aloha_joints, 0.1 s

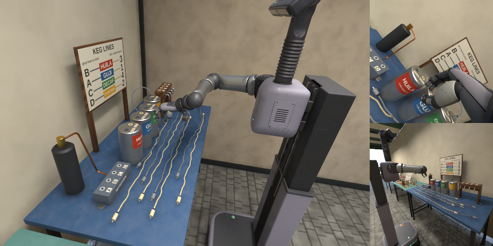R joints 81 32 91 116 21 90 -98, 537 -2 272, 39 -12 -91, 92 1 39, 19, tips 12 23 105, 20 55 105, 5 55 105, -8 34 56. Torso joints 808. Base. Camera 287 812 726, 14 -86 -48, -98 -19 5
[1.414, 0.558, 1.589, 2.025, 0.368, 1.572, -1.702, 0.24, 0.012, 0.023, 0.105, 0.020, 0.055, 0.105, 0.005, 0.055, 0.105, -0.008, 0.034, 0.056, 0.808, 0.000, 0.000, 0.000]

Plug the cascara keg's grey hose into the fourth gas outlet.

[1.413, 0.563, 1.590, 2.029, 0.368, 1.570, -1.702, 0.24, 0.012, 0.023, 0.105, 0.019, 0.056, 0.106, 0.005, 0.055, 0.105, -0.008, 0.034, 0.056, 0.808, 0.001, 0.035, 0.000]
